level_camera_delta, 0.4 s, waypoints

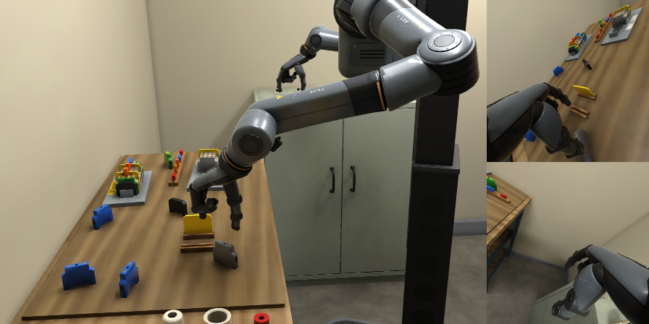R 167 374 1917, 0 100 1, -94 0 35, 47, tips 16 3 123, 27 89 125, 6 44 75, -13 40 67. L -75 446 940, -1 100 -1, 86 1 -52, 48, tips 16 -2 124, 27 -90 125, 6 -44 75, -13 -40 66. Base. Camera 546, -1 33 94, 100 5 0

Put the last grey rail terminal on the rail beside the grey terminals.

R500500500500500500499t500500500i500500500m500500500r500500500 L505509469500505499499t500500500i500500500m500500499r500500500 B500500500
